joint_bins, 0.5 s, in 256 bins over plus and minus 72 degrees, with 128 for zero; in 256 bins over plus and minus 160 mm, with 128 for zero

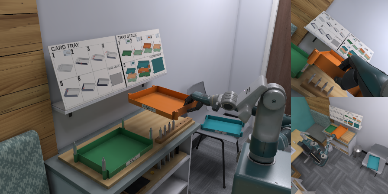R joints 102 119 -83 130 65 -36 31, 424 -443 1028, 64 -7 -77, 76 -9 64, 4, tips 16 33 124, 22 56 125, 5 50 123, -13 49 121, -27 52 110. Torso joints 542. Base. Camera 65 739 1566, 42 -83 -36, -89 -45 0

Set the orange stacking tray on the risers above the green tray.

132 114 137 123 183 125 82 0 128 128 128 128 128 128 128 128 128 128 128 128 128 128 128 127 128 128 128
